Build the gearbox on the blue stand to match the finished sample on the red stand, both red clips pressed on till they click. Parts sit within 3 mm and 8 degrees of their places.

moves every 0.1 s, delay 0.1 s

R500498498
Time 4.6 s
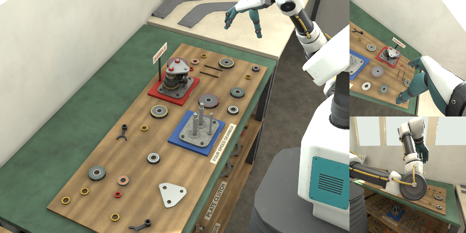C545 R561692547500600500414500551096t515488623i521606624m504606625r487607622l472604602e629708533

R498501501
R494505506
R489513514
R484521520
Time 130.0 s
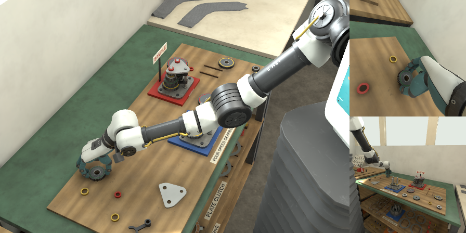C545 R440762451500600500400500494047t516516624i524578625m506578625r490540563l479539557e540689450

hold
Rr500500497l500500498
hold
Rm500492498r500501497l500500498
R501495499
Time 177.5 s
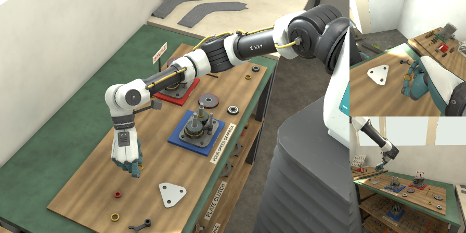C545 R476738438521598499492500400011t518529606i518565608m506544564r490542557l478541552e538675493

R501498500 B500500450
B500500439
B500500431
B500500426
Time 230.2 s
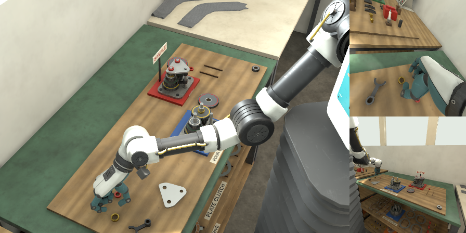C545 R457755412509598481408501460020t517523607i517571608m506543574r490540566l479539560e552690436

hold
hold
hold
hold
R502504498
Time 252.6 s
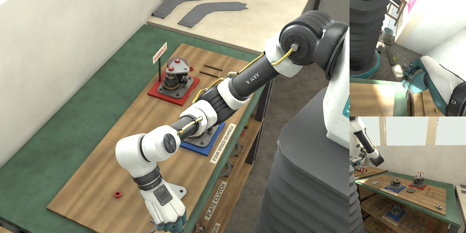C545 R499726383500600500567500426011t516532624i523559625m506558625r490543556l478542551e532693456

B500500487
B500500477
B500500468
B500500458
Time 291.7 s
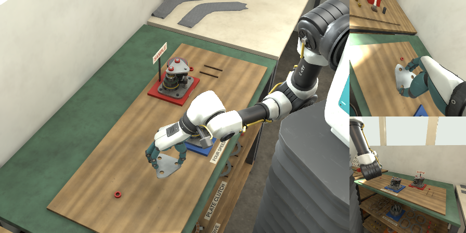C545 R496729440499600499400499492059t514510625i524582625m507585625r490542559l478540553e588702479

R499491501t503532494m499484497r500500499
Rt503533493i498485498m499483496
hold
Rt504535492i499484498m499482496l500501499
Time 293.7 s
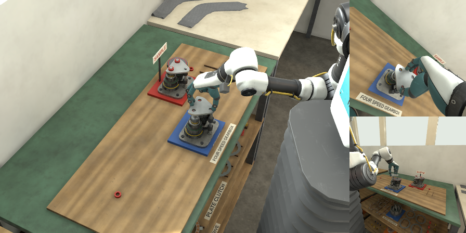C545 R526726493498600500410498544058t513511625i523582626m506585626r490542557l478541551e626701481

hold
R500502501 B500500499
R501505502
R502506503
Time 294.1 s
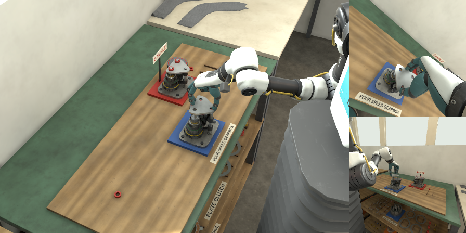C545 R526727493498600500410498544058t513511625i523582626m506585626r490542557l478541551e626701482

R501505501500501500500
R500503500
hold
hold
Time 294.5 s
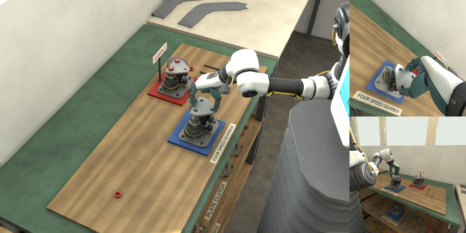C545 R527729494498600500411498545058t513511625i523582626m506585626r490542557l478541551e627701482

hold
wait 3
R500500498501501500500
R500501497501503500500
R499502497
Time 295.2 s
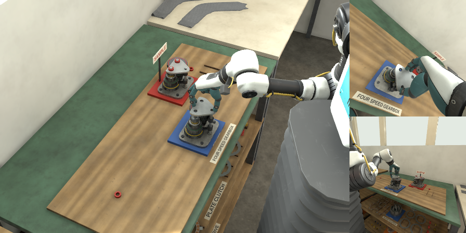C545 R527729494498600501412498547058t513511625i523582626m506585626r490542557l478541551e627702480

R499503498
R499504500
R500505500
R500505499
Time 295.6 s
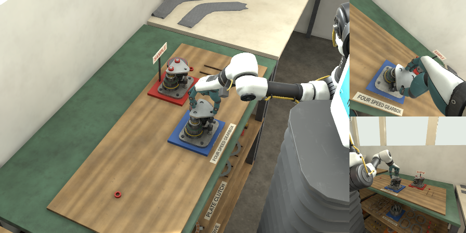C545 R527731494498600501412498547058t513511625i523582626m506585626r490542557l478541551e627702479

R500505499
R500504499
R500504499
hold
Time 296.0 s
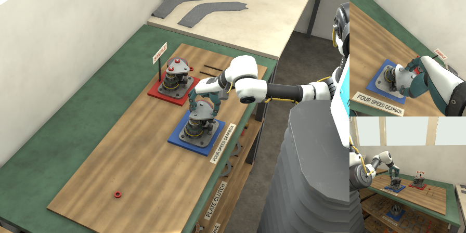C545 R527734494498600501412498547058t513511625i523582626m506585626r490542557l478541551e628702478

hold
hold
R499500499t505539490i499482497m500480495
Rt503519498i500495500m500493498r500499503l501500501
Rt502495501i500510501m500507500r500499504l501498506
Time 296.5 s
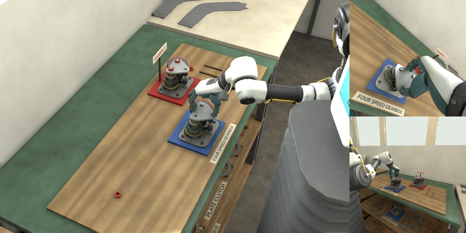C545 R527734494499600501412498547058t513511625i524582626m506585626r490542557l478541551e628702477

Rt502486500i500515500m500512500r500498508l501498505
Rt502482499i500517499m500513500l500499503
Rt501489499i500508499m500507500r500499505l500500502
Rt500497499i500501499r500500502
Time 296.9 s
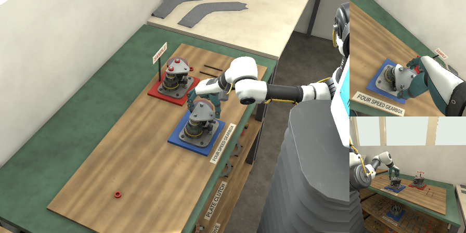C545 R527734494498600501412498547088t515496625i524599626m506598626r490540565l478539557e628702477

Rm500499500l500500502
R500494499i500499500
R500487499l501500502
R496481505500501499500
R490478516500503500500
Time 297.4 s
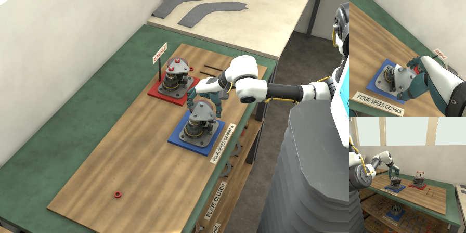C545 R527731494498600501412498547087t515496624i523597625m506597626r490540566l479539559e627702480

R483481531500505500500
R477488545500507500500
R475494554500508499500
R475496558500509499500
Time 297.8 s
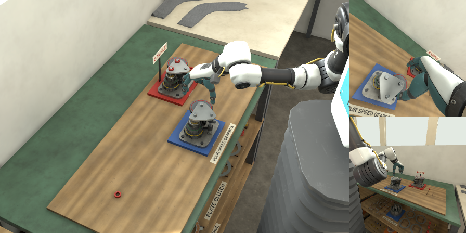C545 R520725509499600501416499554087t515496624i523597626m506597626r490540566l479539560e619692501

R479496559500510500500
R483496560500510500500
R489498561500510500500
R494499561501509500500
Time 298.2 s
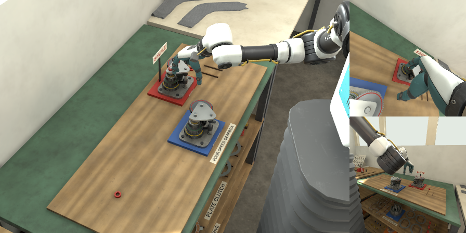C545 R512725534500600500424500565087t515496624i523597626m506597626r490540566l479539560e611681515

R500503562501509501500
R504508561501509500500
R509516558500509500500
R511525554500509500500
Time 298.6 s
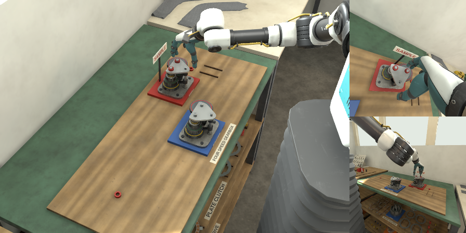C545 R513727559500600500433500574087t515496624i523597626m506597626r490540566l479539560e607675519

R513533549501508500500
R514538545501507500500
R514536539501506500500
R512530531501505500500
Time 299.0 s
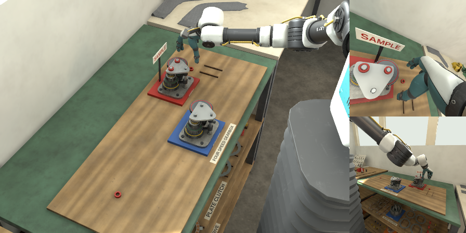C545 R518740580500600499442501581087t515496624i523597626m506597626r490540566l479539560e598679516

R508521521
R504510508
hold
R501499497501500500500
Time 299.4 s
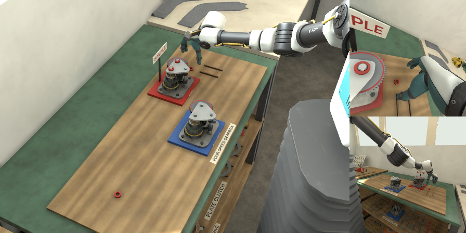C545 R521748588500600499445501583087t515496624i523597626m506597626r490540566l479539560e592679514

hold
R501499498
R501503498e496505499
R501511498e497513499
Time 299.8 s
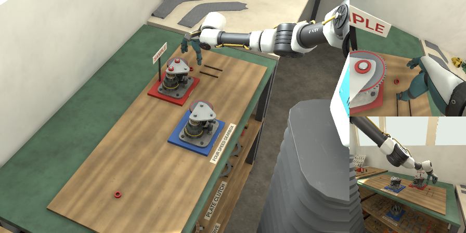C545 R521748588500600500445500583087t515496624i523597626m506597626r490540566l479539560e592680513

R501519498e496520499
R500521498e496523500
R500516499e499521502
R500508499e500514502
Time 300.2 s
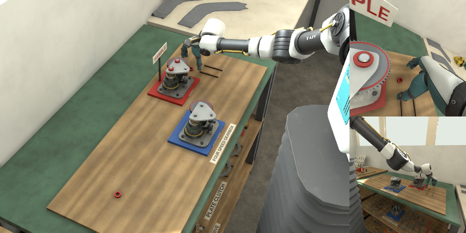C545 R521757588500600500445500583087t515496624i523597626m506597626r490540566l479539560e592688513

hold
hold
hold
hold
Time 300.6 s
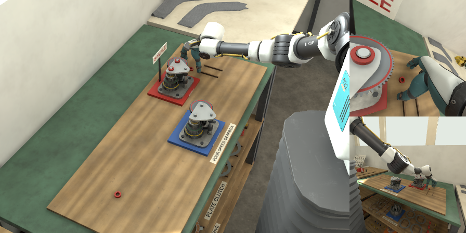C545 R521758588500600500445500583087t515496624i523597626m506597626r490540566l479539560e592690514

hold
hold
Rt500499500i499502500m500492499
Rt500496500i496505500m499469490
Rt500494500i494507499m499456472
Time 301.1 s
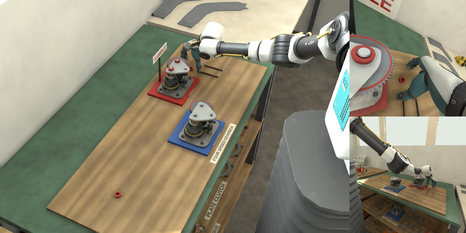C545 R521758588500600500445500583085t515495624i523599626m506591625r490540566l479539560e592690514

Rt500494499i493505498m500460459
Rt500496499i498503499m499479462
Ri498503499m501491478
Ri498501500m501498491
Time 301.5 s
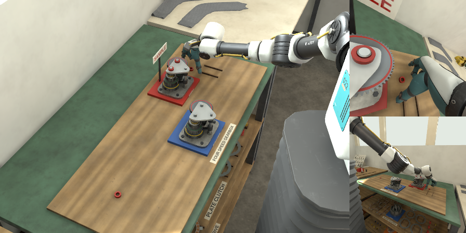C545 R521758588500600500445500583072t515488623i517606624m505545580r490540566l479539560e592690514

Rm500499497
Rt500506501i498494501
Rt500511501i499488501m500500499
Rt500513501i500488501
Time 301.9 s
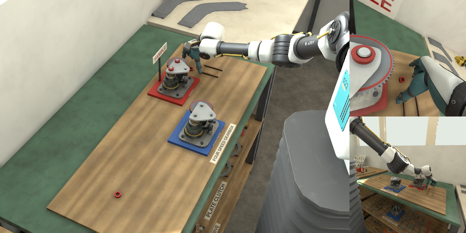C545 R521758588500600500445500583065t515492624i515600626m506543575r490540566l479539560e592690514

Rt500511498i500492499
Rt500511491i500491489
Rt501513483i501490484
Rt500510485i501490484
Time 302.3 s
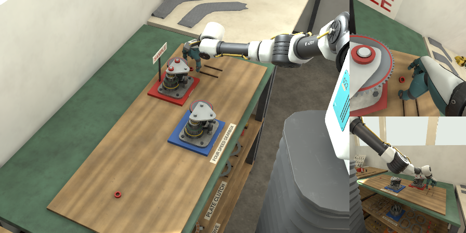C545 R521758588500600500445500583040t515509619i515584620m506544574r490540566l479539560e592690514

Rt501511491i502491492
Rt500504499i500499500
Rt501512496i502490496m500500498r500501498l500500498
Rt500503499i500496499m501500500r500501500l500499500
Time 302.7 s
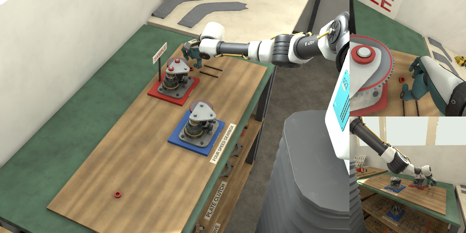C545 R521758588500600500445500583025t516520608i516575609m506544574r490540566l479539560e592690514

Ri500497499m500500501r500500501
Ri500499501m500500501r500500501l500500501
Rt501507498i502490497m500500498r500500498l500501499
R501498498t500499500i500499500m499500500r500499500l500501500
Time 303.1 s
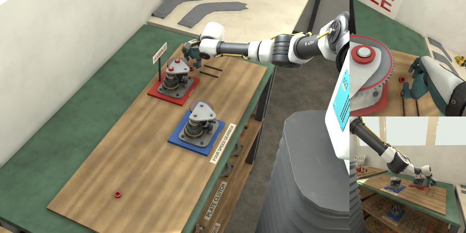C545 R521758588500600500445500583019t517523606i517569607m506544574r490540566l479539560e592690514

R501501496t500499501i499503501m500500501r500500501
R501506495t500497501r500500501l500500501
R501511496
R501514498i500501500
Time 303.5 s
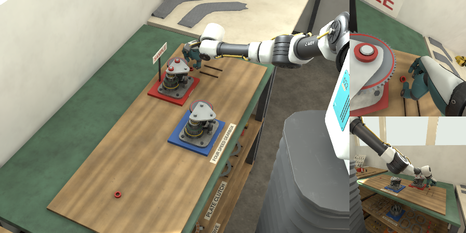C545 R521760587500600500445500583018t517524607i517570608m506544575r490540566l478539560e591691512

R500512499
R501510498
R501504499
R501502498
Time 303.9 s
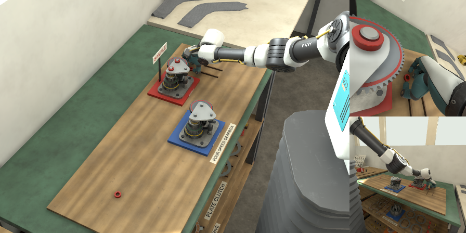C545 R521766587500600500445500583019t517524606i517570608m506544575r490540566l478539560e587692510

hold
hold
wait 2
Rt500501500i500499500
Rt500512500i501488501
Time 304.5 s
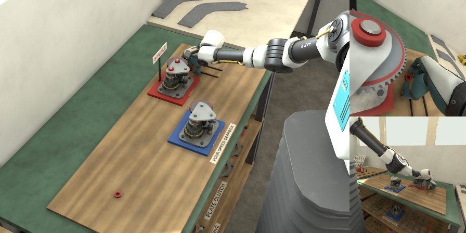C545 R521766587500600500445500583019t517524606i517570607m506544575r490540566l478539560e586692510

hold
Rt500506500i500497500
Rt501499499i501499498m500500499r500500499l501500499
Rt501503497i501496496m500500497r500500497l501500497
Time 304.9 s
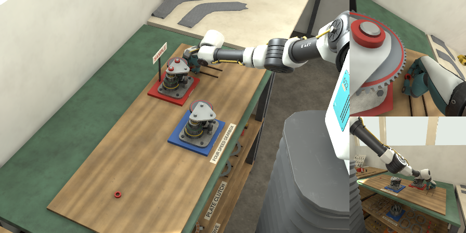C545 R521766587500600500445500583008t517531607i518564608m506544574r490540566l479539560e586692510

Rt501506496i501493496
Rm500500497r500500497l501500497
Rt501508497i502491497m500500497r500500497l500500498
Rm500500497r500500497l500500498
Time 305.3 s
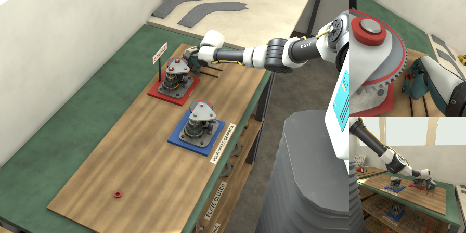C545 R521767587500600500445500583007t517532605i518563607m506544570r490540562l479540556e586692510

Rm500500497r500500497l500500498
Rm500500497r500500497l500501498
hold
Rm500500497r500501498l500501498
R501496498
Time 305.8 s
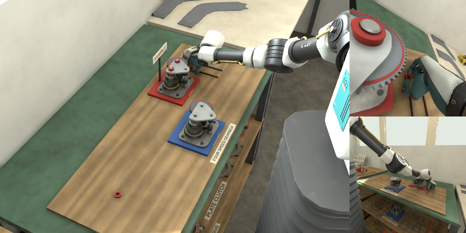C545 R521766587500600500445500583007t518532606i519563607m506544566r490540559l479540553e586692510

R501493498
R501486499m500501498r499501499l500501499
R501479499
R500469497
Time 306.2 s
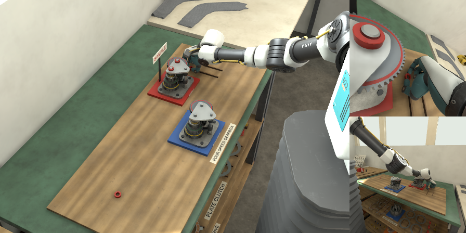C545 R521763587500600500445500583007t518532606i519563608m506544564r490541557l478541552e590691512

R499460493r500501499l500500499
R494451483500498500500
R490446471500497500500
R486447459500495500500
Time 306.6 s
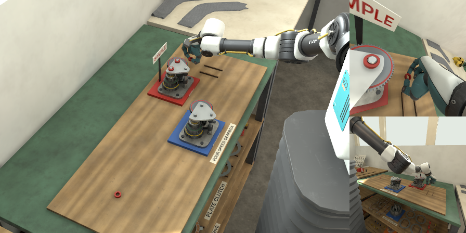C545 R519747583500600501444500583007t518532606i519563608m506545563r490542556l478542551e602685519

R484454450499494500500
R485467443499493500500
R486479438499493500500
R491489434499492499500
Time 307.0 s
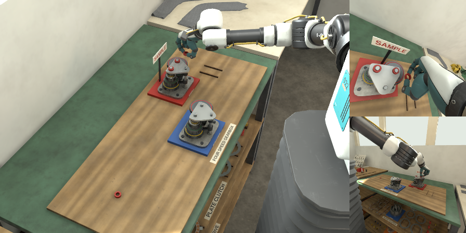C545 R513731562500600501437499578007t518532606i519563608m506545563r490542556l478542551e608680523

R497495431499492499500
R505498431500492500500
R512501433500492500500
R519502435499492500500
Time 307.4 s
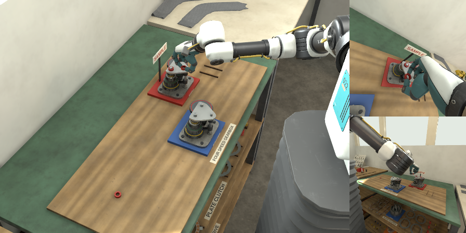C545 R513730535500600501429499570007t518532606i519563608m506545563r490542556l478542551e612690515

R524504436499492500500
R525504443500493500500
R522504453500494499500
R516502466499496499500
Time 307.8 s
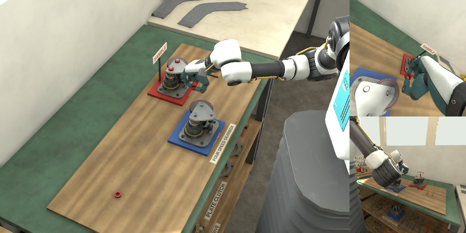C545 R522731511499600501422499563007t518532606i519563608m506545563r490542556l478542551e621702500

R510501478499497499500
R505500488
R502500495
hold
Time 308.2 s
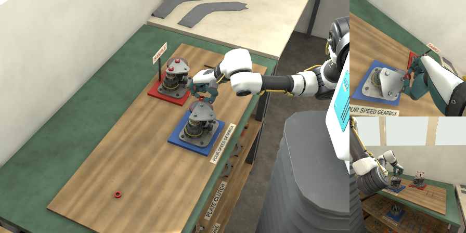C545 R526732503500600500420500560007t518532606i519563608m506545563r490542556l478542551e623706494

hold
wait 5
R499500498
hold
hold
